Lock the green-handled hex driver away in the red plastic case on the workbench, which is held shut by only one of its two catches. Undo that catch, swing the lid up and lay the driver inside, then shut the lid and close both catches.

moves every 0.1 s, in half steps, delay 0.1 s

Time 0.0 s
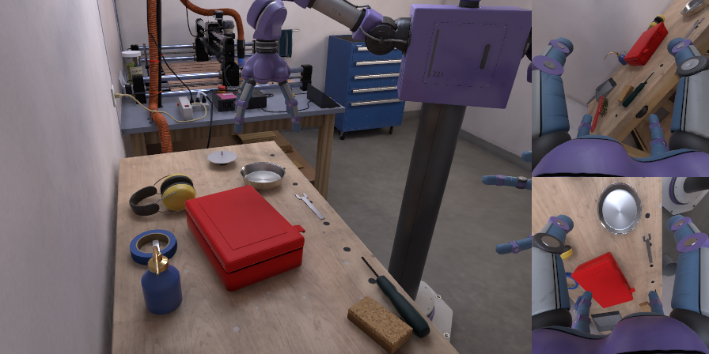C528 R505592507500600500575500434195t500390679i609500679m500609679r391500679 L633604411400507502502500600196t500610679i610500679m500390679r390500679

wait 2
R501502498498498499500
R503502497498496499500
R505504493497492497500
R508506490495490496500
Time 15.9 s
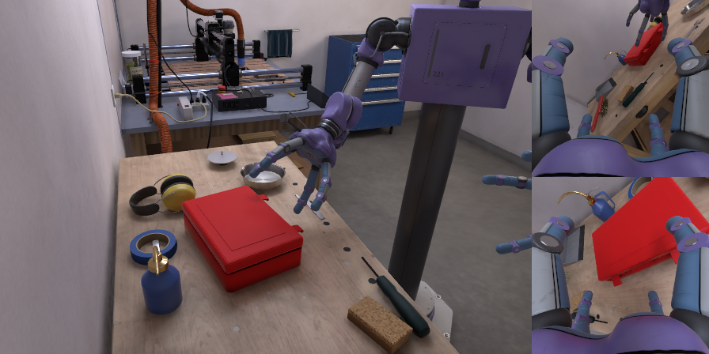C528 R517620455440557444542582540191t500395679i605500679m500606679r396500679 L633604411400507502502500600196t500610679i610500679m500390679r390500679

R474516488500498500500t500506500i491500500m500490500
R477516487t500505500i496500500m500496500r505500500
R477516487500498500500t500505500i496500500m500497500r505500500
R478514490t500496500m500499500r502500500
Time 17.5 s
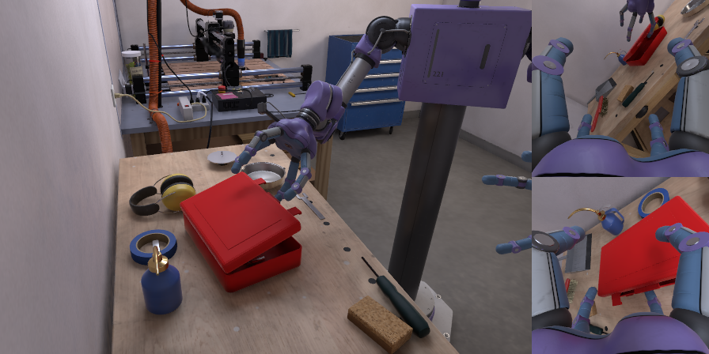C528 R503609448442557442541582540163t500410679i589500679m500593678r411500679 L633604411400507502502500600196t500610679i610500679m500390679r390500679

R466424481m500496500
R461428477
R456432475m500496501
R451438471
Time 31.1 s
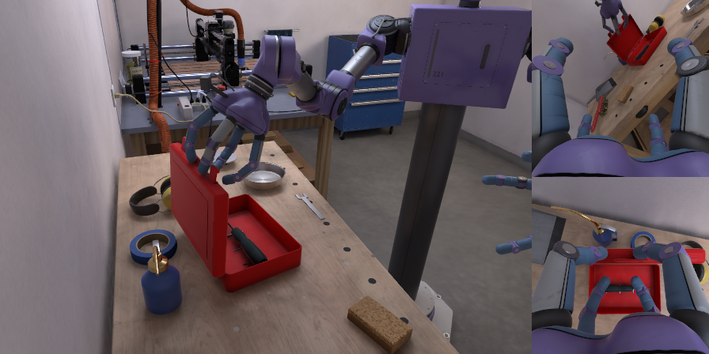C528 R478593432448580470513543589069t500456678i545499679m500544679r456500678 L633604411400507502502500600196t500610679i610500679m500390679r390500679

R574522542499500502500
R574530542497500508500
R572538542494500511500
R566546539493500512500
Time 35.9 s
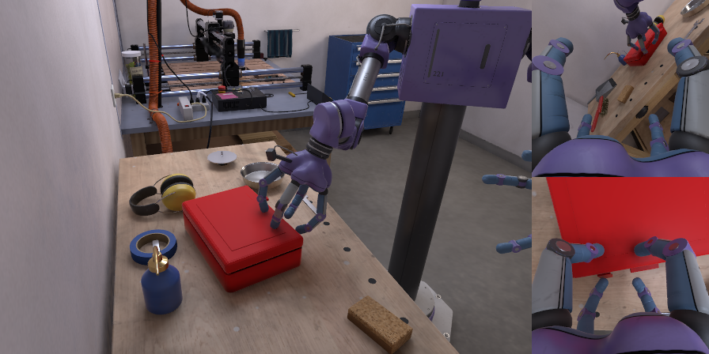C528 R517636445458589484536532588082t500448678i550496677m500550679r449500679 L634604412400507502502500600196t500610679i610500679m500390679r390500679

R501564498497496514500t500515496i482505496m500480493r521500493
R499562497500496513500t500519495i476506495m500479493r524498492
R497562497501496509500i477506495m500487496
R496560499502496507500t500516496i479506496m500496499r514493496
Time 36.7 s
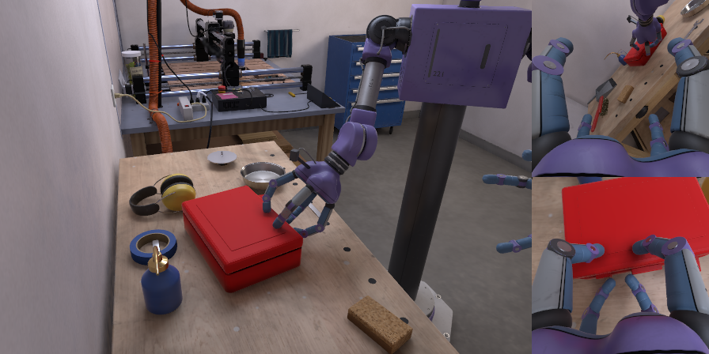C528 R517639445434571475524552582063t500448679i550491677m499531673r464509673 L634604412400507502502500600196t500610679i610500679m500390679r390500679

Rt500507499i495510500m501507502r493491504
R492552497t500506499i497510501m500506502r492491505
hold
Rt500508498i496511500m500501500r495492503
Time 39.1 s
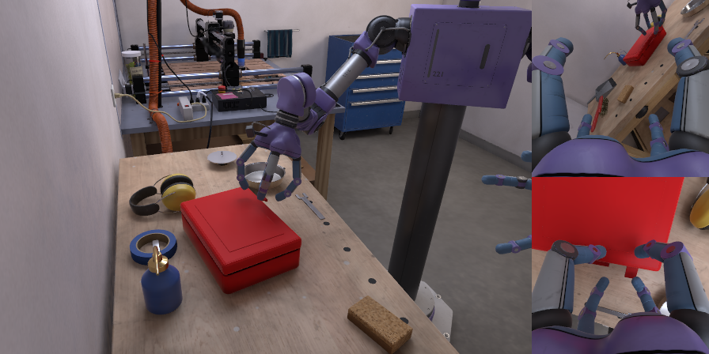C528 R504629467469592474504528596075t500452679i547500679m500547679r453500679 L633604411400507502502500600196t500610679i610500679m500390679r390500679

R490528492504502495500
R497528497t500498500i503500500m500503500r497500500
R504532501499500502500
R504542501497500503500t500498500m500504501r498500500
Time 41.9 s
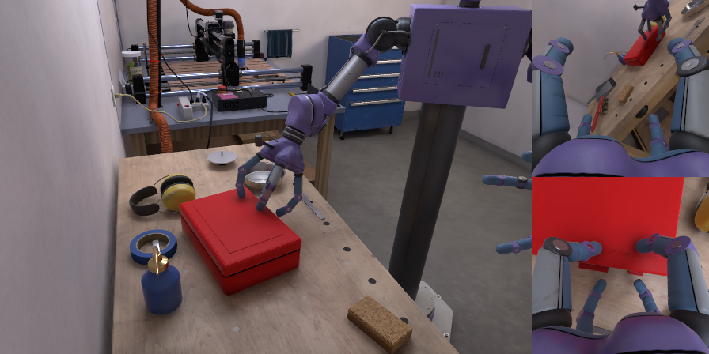C528 R503637466459584465501539592099t500440679i559497678m500558679r441500679 L633604411400507502502500600196t500610679i610500679m500390679r390500679

R528420476t500498500i503501500
R538418467t500502500i497498500
R541422464t500502500
R542424460500500500500
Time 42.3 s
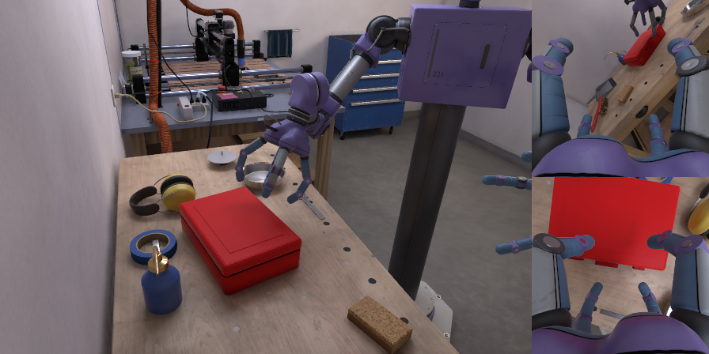C528 R508622462462587468502535594121t500429679i572501679m500570679r431500679 L633604411400507502502500600196t500610679i610500679m500390679r390500679

R546426457t500501500
R547426460
R544434463
R526458476
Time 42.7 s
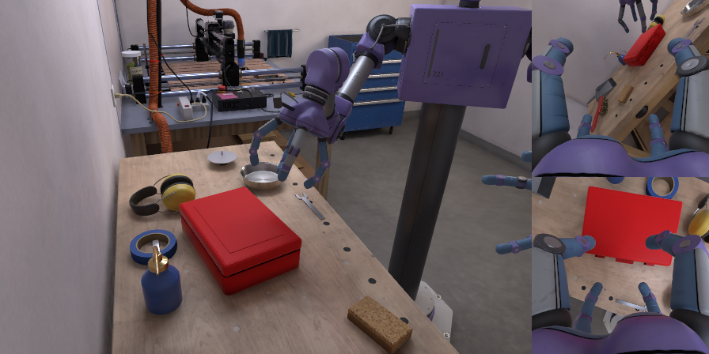C528 R517606454462587468502535593120t500430679i570500679m500570679r431500679 L633604411400507502502500600196t500610679i610500679m500390679r390500679

R510484491
hold
hold
hold
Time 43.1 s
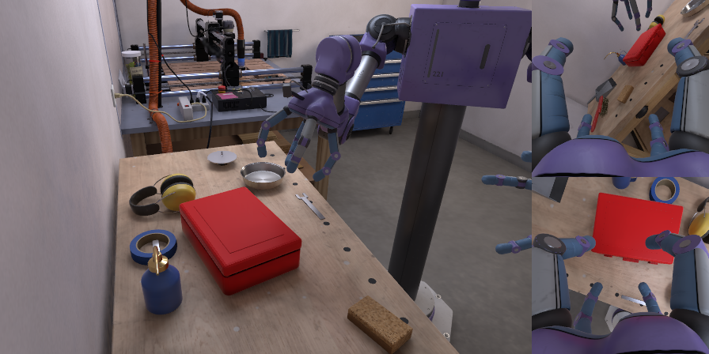C528 R521600451462587468502535594120t500430679i570500679m500570679r431500679 L633604411400507502502500600196t500610679i610500679m500390679r390500679

hold
hold
hold
hold
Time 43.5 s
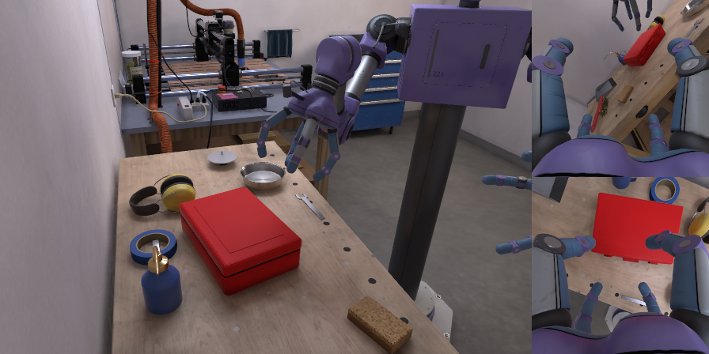C528 R521600451462587468502535594120t500430679i570500679m500570679r431500679 L633604411400507502502500600196t500610679i610500679m500390679r390500679

hold
hold
hold
hold
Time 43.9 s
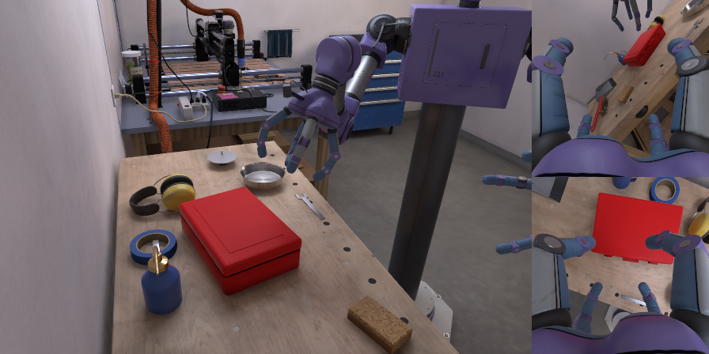C528 R521600451462587468502535594120t500430679i570500679m500570679r431500679 L633604411400507502502500600196t500610679i610500679m500390679r390500679

done
